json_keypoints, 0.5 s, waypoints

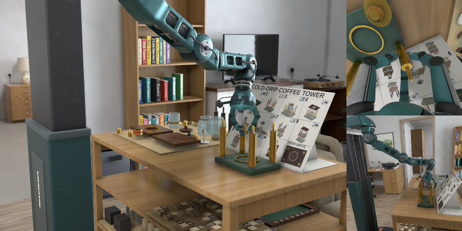R 608 98 939, 21 18 -96, 72 63 28, 35, tips 0 -26 152, 22 13 153, -22 13 152. Base. Camera -429 -1109 1273, 51 84 -18, 86 -52 -1
{"arm": {"points": [582.8, 76.5, 1054.6, 588.0, 81.2, 931.7, 627.6, 115.7, 946.9], "thumb": [0.0, -25.8, 152.5], "index": [22.0, 12.7, 152.5], "middle": [-22.2, 12.8, 152.4]}, "base": [0.0, 0.0, 0.000]}

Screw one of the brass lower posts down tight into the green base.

{"arm": {"points": [618.7, 68.1, 1054.9, 616.6, 74.8, 932.1, 598.8, 124.3, 947.3], "thumb": [0.0, -26.4, 152.5], "index": [22.1, 12.8, 152.5], "middle": [-22.3, 13.0, 152.4]}}
